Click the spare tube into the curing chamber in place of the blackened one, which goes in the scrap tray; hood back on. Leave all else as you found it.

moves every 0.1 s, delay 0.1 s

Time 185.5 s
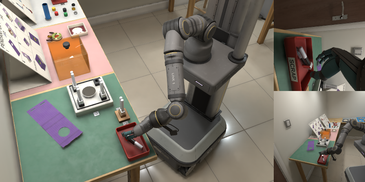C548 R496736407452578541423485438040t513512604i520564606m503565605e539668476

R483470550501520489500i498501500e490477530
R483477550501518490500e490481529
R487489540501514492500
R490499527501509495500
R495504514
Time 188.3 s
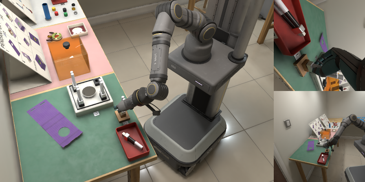C548 R487737434479583551408500462007t513525605i518545606m503545606e533659490

Ri499488496m500494498
hold
Rt501514496i498489496
R500495501t501512496i498491496m500495497
R500489501t501511497i498492497m500496498
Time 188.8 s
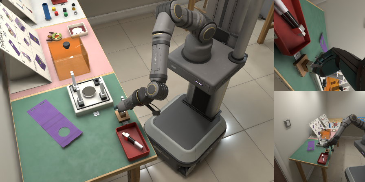C548 R487737434478583551408499462006t513526604i518545606m503545606e533659490

R501482502t501510497i499493497
R503476503t501509498m501497499
R505466510i500493498m501498499e508482515
R505458518t500508498e512475524
R498455532i499494498
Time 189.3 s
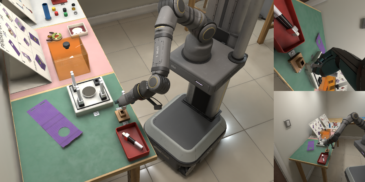C548 R488727436478583551408499462006t513526605i518546606m504544606e535655493

R488458543i499493497
R476467551t501507498
R468477554
R462487555
R459495554i499494498e507492526
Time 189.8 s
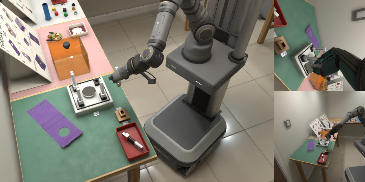C548 R480712455478583551408499462006t513526604i518545606m504544605e543643508

R456506551
R455517545
R458530533
R464537520
R475536508
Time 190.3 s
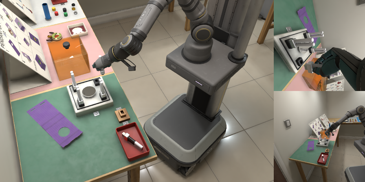C548 R462718474479583551407500462006t513527604i517546606m504544605e542642517

R485527502
R494515499
R498506500
R499501500
hold
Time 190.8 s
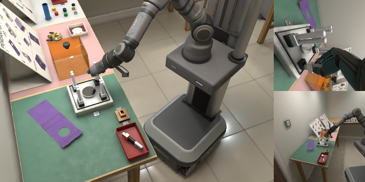C548 R457727475479583551407500462006t513527604i517546606m504544605e534648516

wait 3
R500500500500499500500
R500500500499497500500
R499500500498493500500
R499500499497488501500e505495511
R499500500497486501500
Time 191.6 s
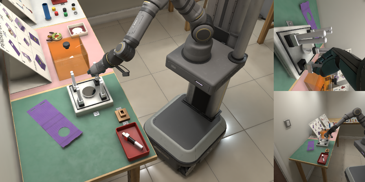C548 R456727475476584549409499457006t513527604i517546606m504544605e535647516

R500501500497488501500
R500502500498492500500
R500504499
R499506500
R499507500
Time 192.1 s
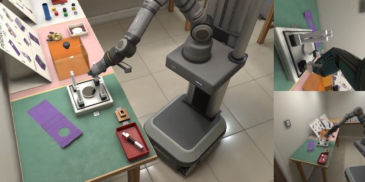C548 R456728475469585542416497445006t513527604i517546606m504544605e537646520

R499507500
R500507500
R500505500
R500503500t502507498m500499499
hold
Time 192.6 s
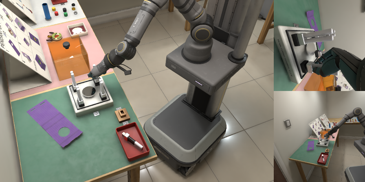C548 R456731475469585542416497445006t513527604i517546606m504544605e535647520

hold
hold
R500503500t502513496i500489495m500497499
R500507500t503521492i499483492m500494498
R500510500t504526489i498481490m500493497
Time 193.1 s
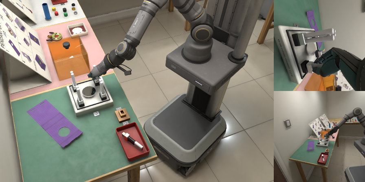C548 R456732475469585542416497446005t513527604i518545606m504544605e535647520

R500512500m500493497
R500514500t505526489i498481491
R500516501t504525489i498482491m501492495
R501516500m501492496
hold
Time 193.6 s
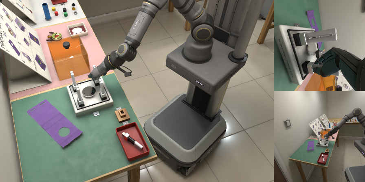C548 R456733475468585542416495446003t511527604i517544605m504542604e534648519

hold
R500515501
hold
R500514501
R500510501
R500505501
R500501501
R500498501
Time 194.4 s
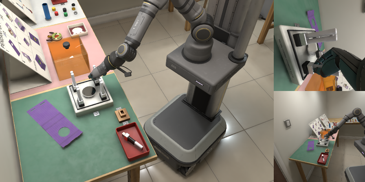C548 R456733475468585542416496446003t510527604i517543605m504542604e534648519

R500498501
hold
hold
R501498500t503520493i499486494m500494497
Rt501507498i500495498m500498499
R501497499t500499500i499500500m500501500
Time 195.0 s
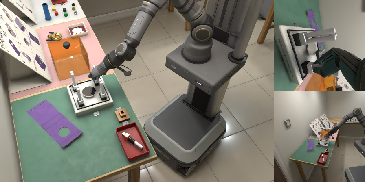C548 R456732475469585542416497445003t512527604i518544605m504542605e535647519

R502497498t499499500i498501500
R504493495499500500500t499498499i499501499m500501499
R508489491498501500500t500498499i499502499m500502499
R513479485495504500500t500495500i499507500m500507500
R518469480492507500500t501490501i500514500m500516500
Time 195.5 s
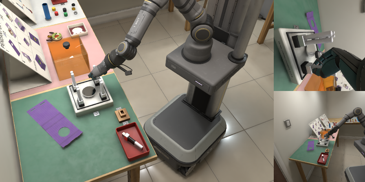C548 R457731474469585542416496446009t511524604i518547605m504544605e536646519

R518462481488510501500t501487500i500517500m500520498
R514462487485512501500t501484501i501518500m500521500e522486502
R506467497483514501500t500485500i500516500m500516500
R499473505482514501500t500491500
R493479512482514501500t500497500i500506500
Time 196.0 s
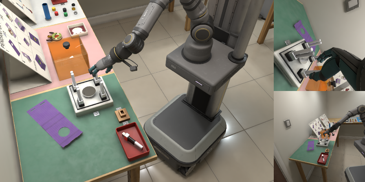C548 R464716467473592530409487460050t512507605i517569606m504571605e545640519

R489483517482514501500
R486487522483515501500
R483489526483515501500
R481492529483514501500
R479494531482514501500
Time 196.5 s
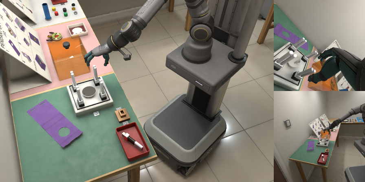C548 R459709473476597510404478486058t512504605i517575606m504575605e551637521

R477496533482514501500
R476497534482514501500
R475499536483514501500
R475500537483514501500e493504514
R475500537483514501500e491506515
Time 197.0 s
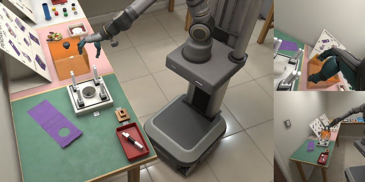C548 R451707485475596491403476510058t512504605i517575606m504575605e551637525

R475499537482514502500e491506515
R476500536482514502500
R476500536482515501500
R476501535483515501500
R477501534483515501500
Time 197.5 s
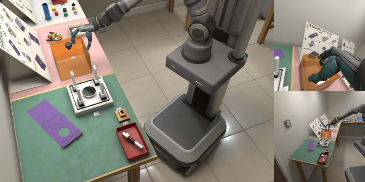C548 R440707501470591472409481536058t512504605i517575606m504575605e547640531

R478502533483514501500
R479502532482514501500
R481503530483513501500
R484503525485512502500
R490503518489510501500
